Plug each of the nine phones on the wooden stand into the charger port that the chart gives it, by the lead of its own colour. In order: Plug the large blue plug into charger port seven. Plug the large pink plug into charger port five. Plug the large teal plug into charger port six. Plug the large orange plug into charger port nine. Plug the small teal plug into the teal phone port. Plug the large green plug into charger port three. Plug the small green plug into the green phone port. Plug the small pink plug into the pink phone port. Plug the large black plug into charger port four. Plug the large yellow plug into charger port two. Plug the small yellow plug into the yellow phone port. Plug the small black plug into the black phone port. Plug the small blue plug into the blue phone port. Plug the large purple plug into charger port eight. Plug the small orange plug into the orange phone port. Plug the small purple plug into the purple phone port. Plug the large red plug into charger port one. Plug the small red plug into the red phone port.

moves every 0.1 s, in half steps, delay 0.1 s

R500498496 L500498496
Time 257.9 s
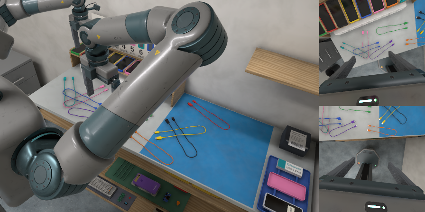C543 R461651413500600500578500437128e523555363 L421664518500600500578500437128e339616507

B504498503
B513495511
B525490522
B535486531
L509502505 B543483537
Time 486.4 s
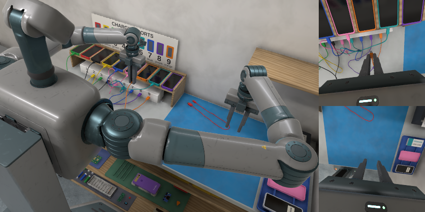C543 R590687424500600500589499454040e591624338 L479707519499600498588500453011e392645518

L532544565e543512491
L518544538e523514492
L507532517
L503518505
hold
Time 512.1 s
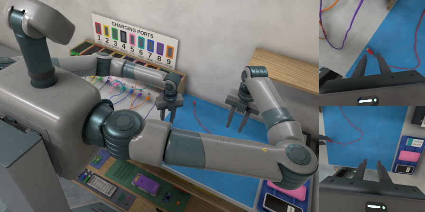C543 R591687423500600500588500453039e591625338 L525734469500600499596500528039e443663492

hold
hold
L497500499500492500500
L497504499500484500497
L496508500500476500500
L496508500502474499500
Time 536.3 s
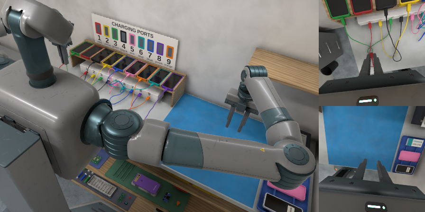C543 R591687424500600500588500453039e591626338 L379705553500600498588499452011e312635497

L561516612e609514565
L557526601e608510559
R498498496 L549536585
L533544559
L520544534
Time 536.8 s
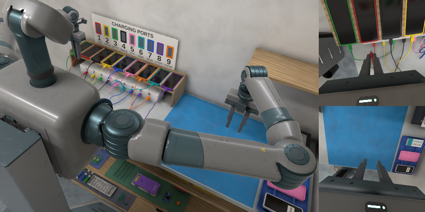C543 R591687424500600500588500453039e591626338 L391712577500600499589499454011e337639511

L510532515
L505518504502502499500
L503506501
hold
hold
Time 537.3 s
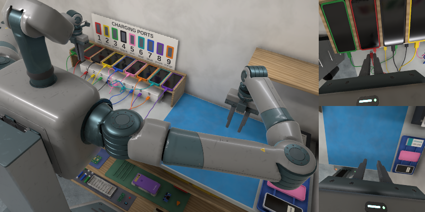C543 R591687423500600500588500453039e591626338 L393716579500600500588500453011e339641512

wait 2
L498498501
hold
L500496504
L501496506
L504498507
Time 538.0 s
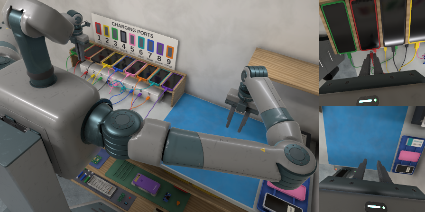C543 R591687423500600500588500453039e591626338 L393716580500600500588500453011e340641513

L504498507
L505498509
L506498511
L507498512
L507500514
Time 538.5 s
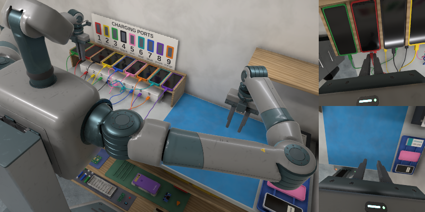C543 R591687423500600500588500453039e591626338 L393716581500600499588500453011e343641513

L508500516
L509500518
hold
L507500512
hold
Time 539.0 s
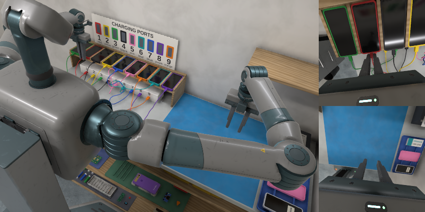C543 R591687423500600500588500453039e591626338 L394716582499600498588500453011e346641514

hold
hold
L503500505
L500500500505500497512
hold
hold
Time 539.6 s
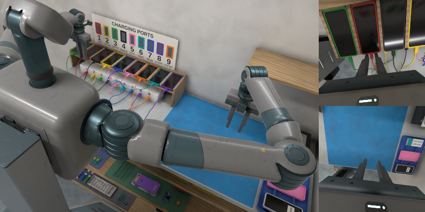C543 R591687424500600500588500453039e591626338 L395716583500600499588500453023e346641514

hold
L496494493
L497496495
hold
hold
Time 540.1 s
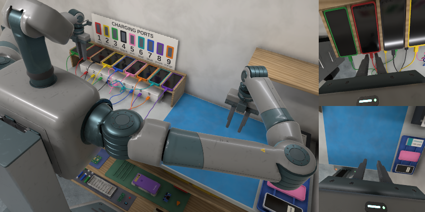C543 R591686423500600500588500453039e591626338 L394716582500600500588500453023e343641514

hold
hold
hold
hold
L496476493
L492454484
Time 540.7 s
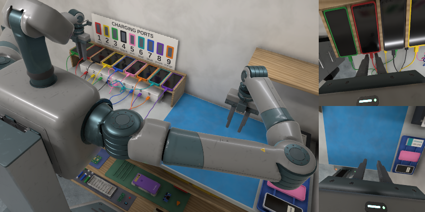C543 R591687423500600500588500453039e591626338 L394716582500600500588500453023e343641514

L479430457
L472422425504500498509
L488428405514500493500e396470453
L515438395525500487508
L543446394533500481500
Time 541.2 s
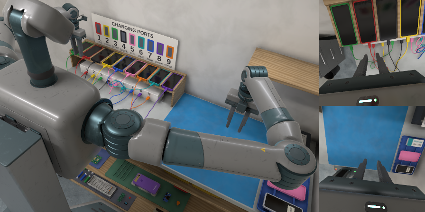C543 R591687424500600500588500453039e591626338 L391703572501600504588501453032e330636508

L564452394538500478509
L573454394541500474500
L577454394542502473508
L575452397542502473500
L572454401541502474503
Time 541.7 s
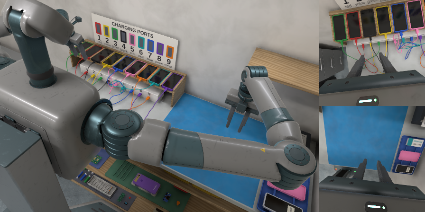C543 R591687423500600500588500453039e591626338 L403693550516593533589501454057e313634498

L560462416534502480500
L544472438526502484500
L526482464515500490500e507500505
L512490480
hold
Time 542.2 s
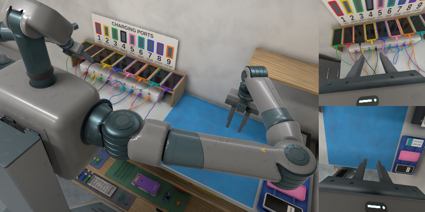C543 R591687423500600500588500453039e591626338 L415685534528580554588501453060e311636496

hold
hold
L499498498
hold
hold
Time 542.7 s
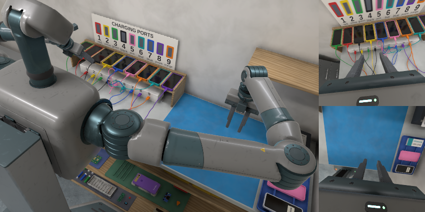C543 R591687423500600500588500453039e591626338 L416685533529579554588500453060e311635496

hold
hold
hold
hold
hold
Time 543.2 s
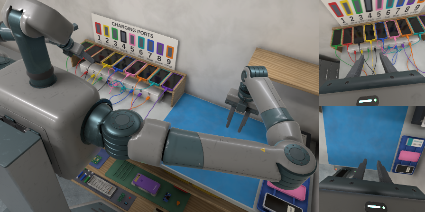C543 R591687423500600500588500453039e591626338 L416685533529579554588500453060e312635496

done
